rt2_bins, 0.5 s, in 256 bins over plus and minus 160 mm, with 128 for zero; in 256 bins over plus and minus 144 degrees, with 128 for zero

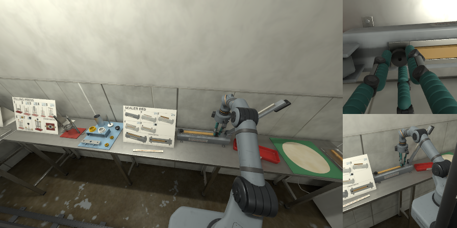R 678 -95 94, 0 0 -100, -63 78 0, 29. Camera 25 180 775, 77 10 -63, 13 -99 0

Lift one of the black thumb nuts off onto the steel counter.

0 128 128 129 128 128 184 212
